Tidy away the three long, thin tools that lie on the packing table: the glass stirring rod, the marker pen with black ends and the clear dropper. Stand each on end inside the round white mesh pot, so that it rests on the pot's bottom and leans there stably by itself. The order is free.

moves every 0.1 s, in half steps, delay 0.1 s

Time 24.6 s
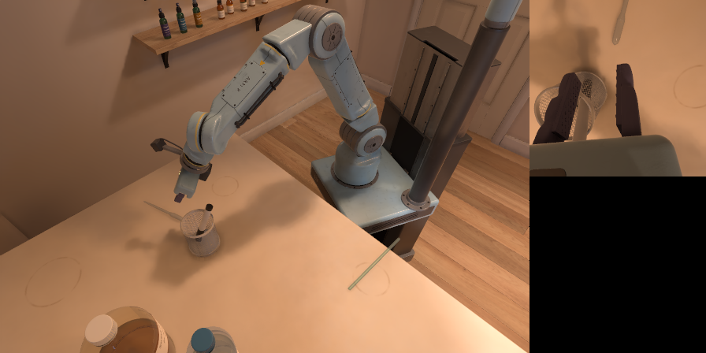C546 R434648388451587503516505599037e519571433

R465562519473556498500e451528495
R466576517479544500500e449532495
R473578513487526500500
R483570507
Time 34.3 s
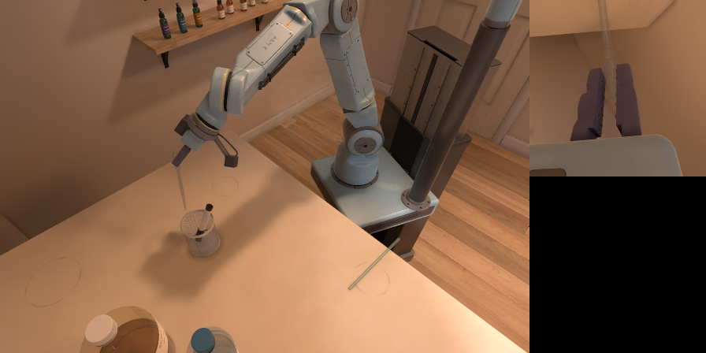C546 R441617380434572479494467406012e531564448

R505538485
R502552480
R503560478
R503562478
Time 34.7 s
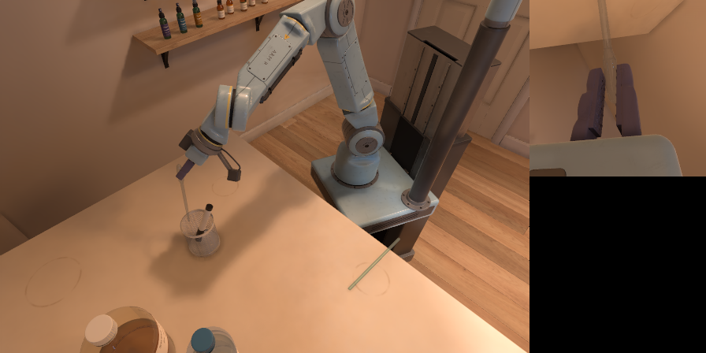C546 R442626376434572479494467406012e529565446

R503564476
R503560478
R502552480
R502540486
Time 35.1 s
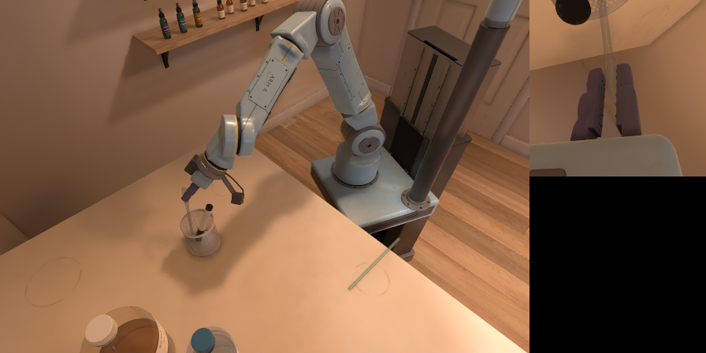C546 R443640371434572479494467406012e522568440

R501526490
R502516494
hold
R500502500
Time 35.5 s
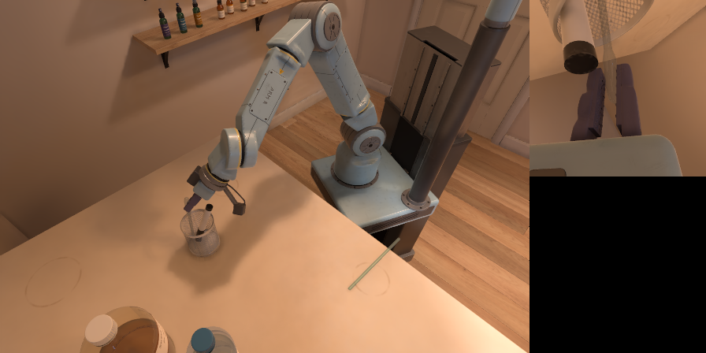C546 R443644369434572479494467406012e521570438

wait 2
R500500500
R500504500
R500506500500498500500
R500508500
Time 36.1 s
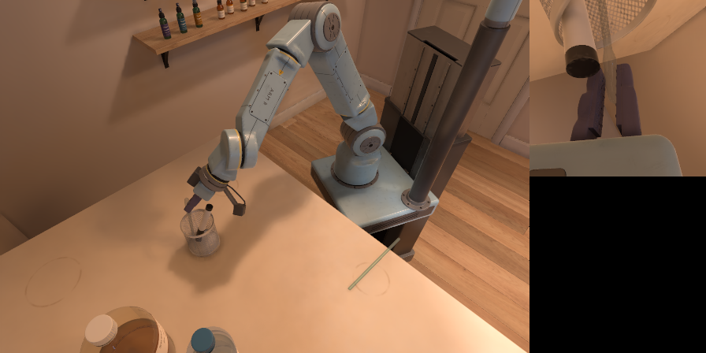C546 R443645369434572479494467406012e520570438

R500508500
R500508500
R500506500
R500500500
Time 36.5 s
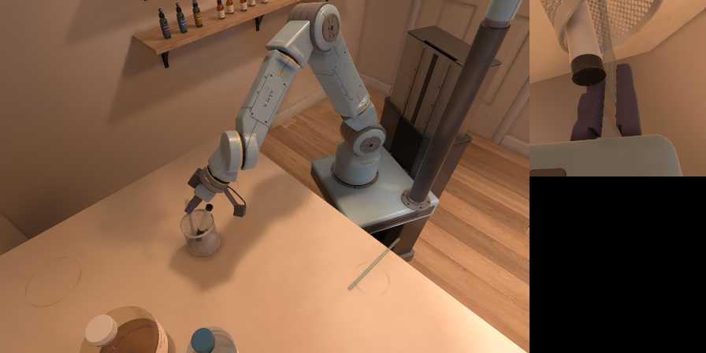C546 R443646369433572479495467406012e520570438

hold
hold
hold
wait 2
R500500500500500500515
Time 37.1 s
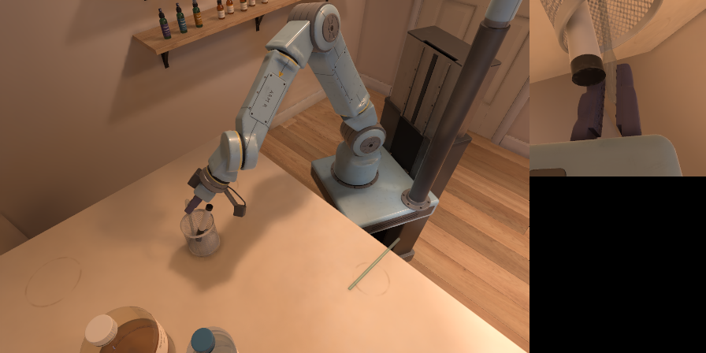C546 R443646369434572479495467406012e520570438

hold
hold
hold
hold
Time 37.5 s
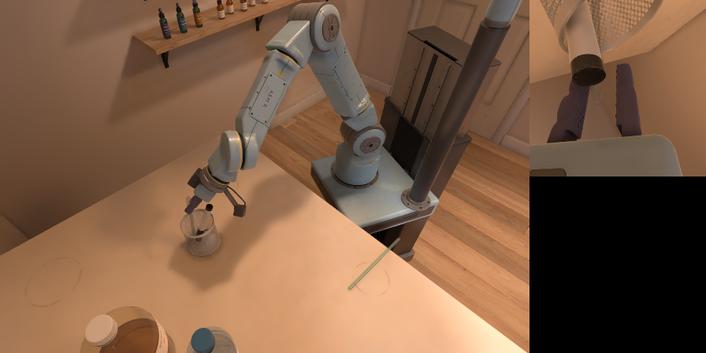C546 R443646369434572479495467406027e520570438

hold
hold
hold
R510486503
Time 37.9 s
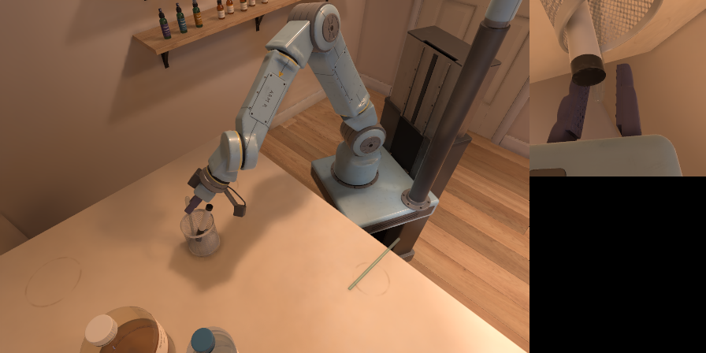C546 R443646369434572479495467406027e520570438

R520470508
R535450515506492502500
R545440518515482505500
R542448513527468508500
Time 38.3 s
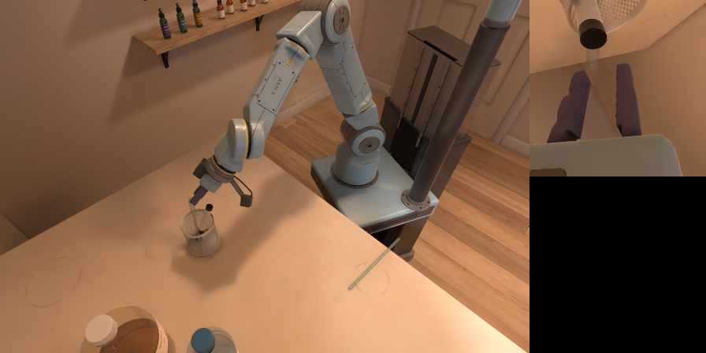C546 R448638372434572478499470405027e526567440

R534470504536454511500
R527482502542448513500
R527488500542448513500
R528490498544446514500
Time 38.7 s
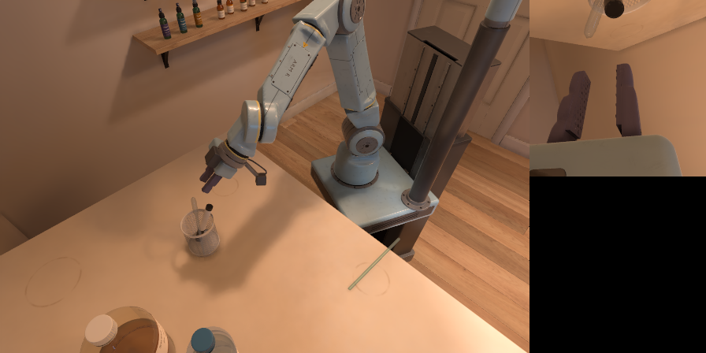C546 R457631373436572475537502407027e535563446

R532492497543446515500
R537494497541446515500
R539498495541446515500
R542498494541446517500
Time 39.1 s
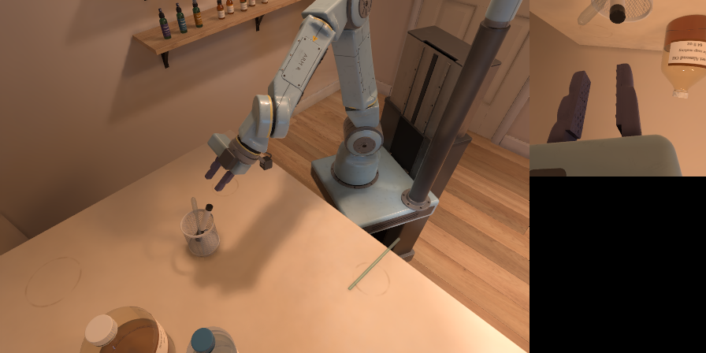C546 R464630372438573473568533435027e540561448

R547500491541446517500
R550502493539446516500e522494511
R553506491539446516500e511498520
R557506492539446516500e493502529
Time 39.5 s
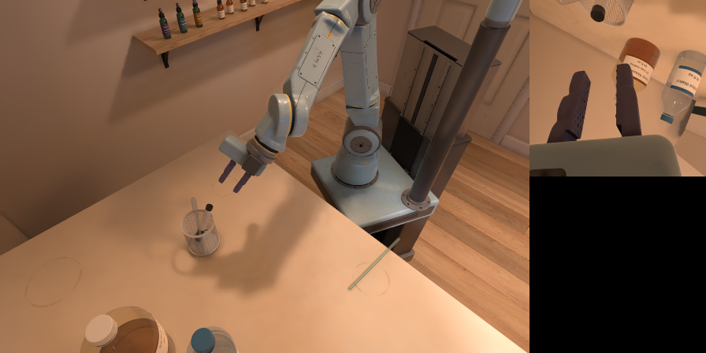C546 R474630371440574470580554474027e544560450

R560510489539446516500e467508540
R562510490536448518500e442516547
R567512487536448518504e424524543
R571512486536448518500e415530530
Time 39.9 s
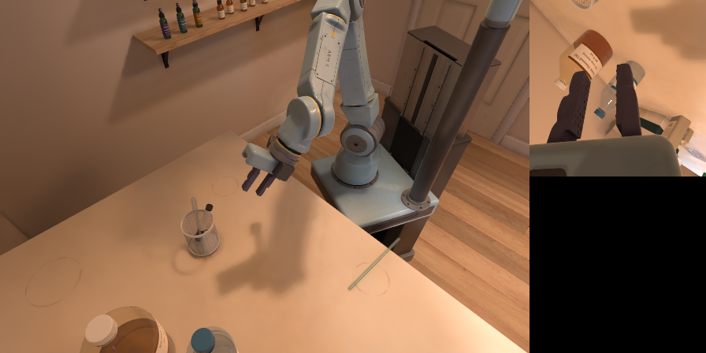C546 R487632369442575468572566522027e538562458

R572514484536446519500e412536515
R574518485534446519500e394550499
R573520487534448519500e375566476
R573522487534450519500e374578448
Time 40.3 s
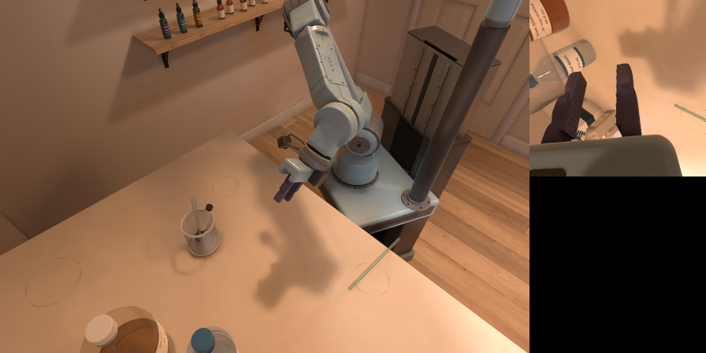C546 R505635366445575464540562568031e511574460

R576524486534450519500e390582422
R576526486534450519500e412580404
R576526486533450521500e435576392
R576528486533448523500e455574381
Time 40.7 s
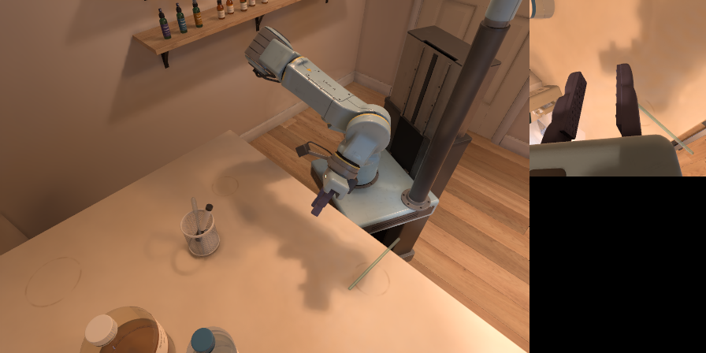C546 R521641363448576462501545589031e491591440

R574530485533448523500e474566381
R576534486533448521500e492562378
R576536486531450520500e509556381
R579542487529452521500e527546385
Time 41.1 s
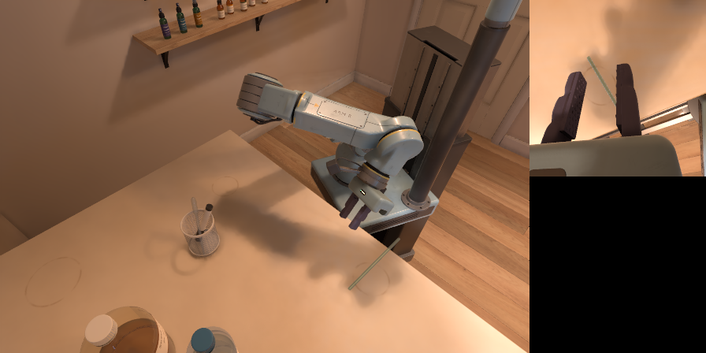C546 R538648360450577460460520589031e489605414

R584552486526456518500e543538388
R580562485519468514500e553530397
R571570486514478510500e556528406
R555570490506486506500
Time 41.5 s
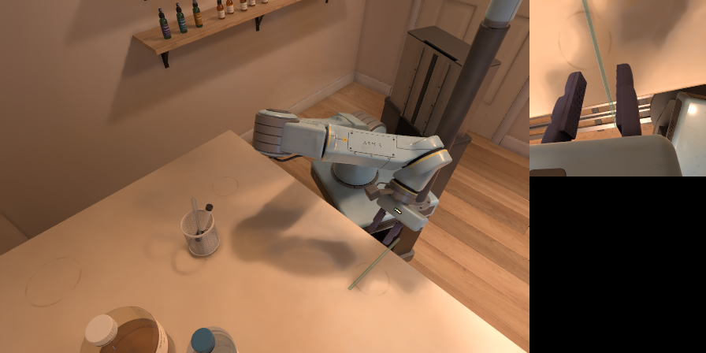C546 R553659357451577459438502579031e496610397

R535560494
R517544499501500498500
R506528500
R500514500
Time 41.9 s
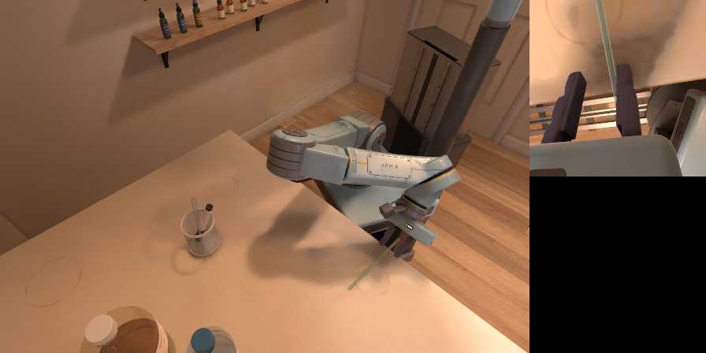C546 R560670356452577459435500576031e504616384

hold
hold
hold
R500502500
R500506500
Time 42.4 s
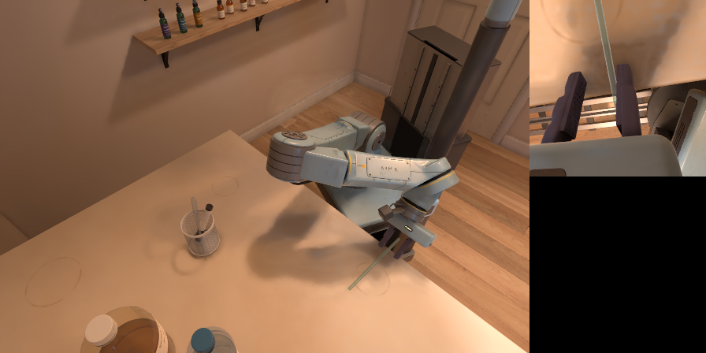C546 R560672356452578459435500576031e504617384

R500510500
R498512499
R498512499
R499512497
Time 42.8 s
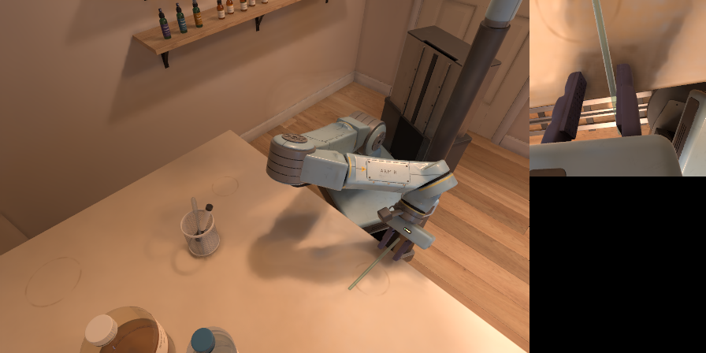C546 R560674356452578459435500576031e504618383

R501510498
R500508500
R499508502
R500500500
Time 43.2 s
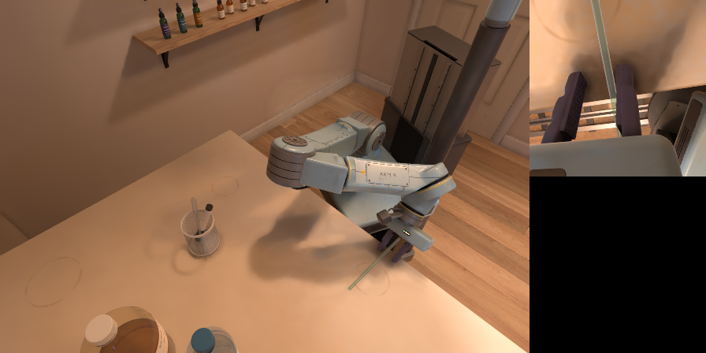C546 R560675356452577459435501576031e504620382

hold
hold
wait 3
R503500497500500500485
R506498494500500500475
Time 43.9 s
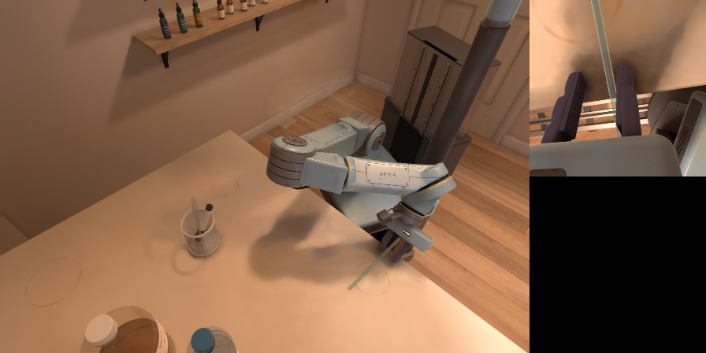C546 R560675356452578459435500576031e504619382

hold
hold
hold
hold
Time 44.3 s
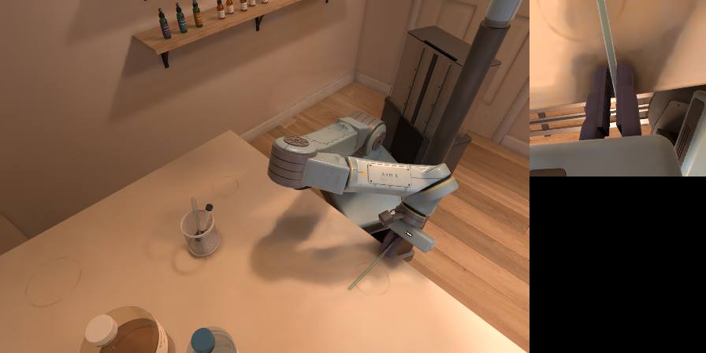C546 R561675355452578459435500576006e505619382

hold
R500484500500500500497
R498464499
R492434500
R481412500498502499500e481456549
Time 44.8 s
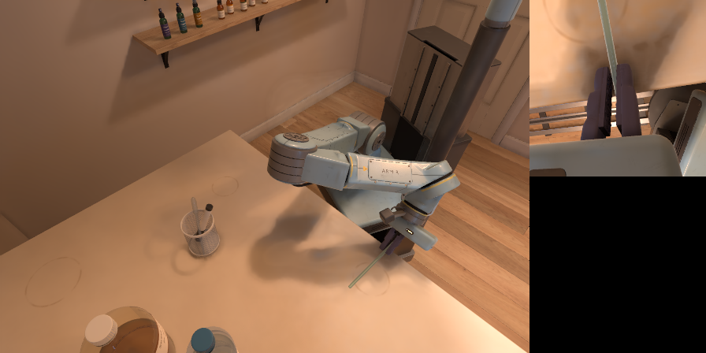C546 R560671355452578459435500576006e505617383

R468400501495508496500e472460558
R456400499490518493500e467462567
R448408501481528488500e467462574
R441418501475536486500e470464577
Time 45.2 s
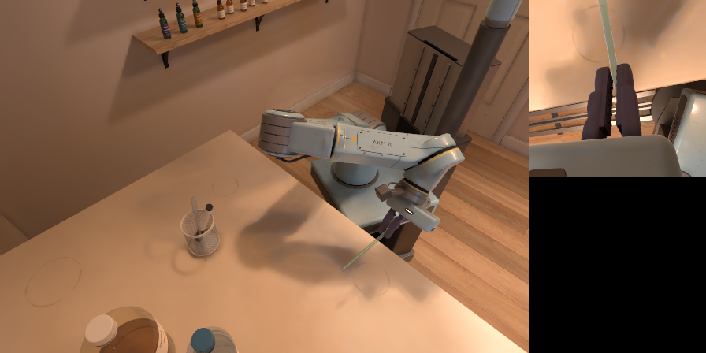C546 R553648355452577459443508582005e497605400

R437430500472542483500e473470573
R437436500468546482500e478474573
R435442501466548481500e479478569
R433448500466548481500e480484565
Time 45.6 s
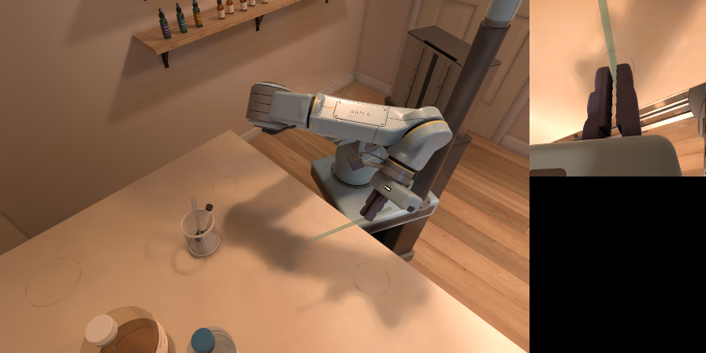C546 R539633355449575458474533591005e492600415

R429452501466546481500e479492561
R429454501466544481500
R424458502464546481500
R423462499464546481500
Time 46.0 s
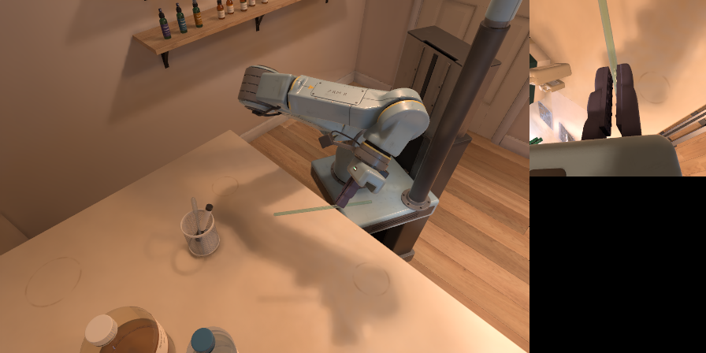C546 R524623355446573458511556582005e487599428

R422464501464544481500e480510544
R422468501464542481500e480514538
R420470502464544481500e481516536
R420472501464544481500
